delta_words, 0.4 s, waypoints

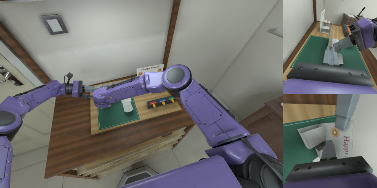R -222 562 455, -21 70 69, -21 -72 67, 0. L -286 534 467, 90 34 27, 29 0 -96, 0. Base. Head -15 51. Camera 666, 0 78 63, 100 0 0

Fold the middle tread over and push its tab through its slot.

R left 1 down 2 away 4 tipaway 2 tipleft 1 open 1 L down 1 tipaway 0 close 1 E500500
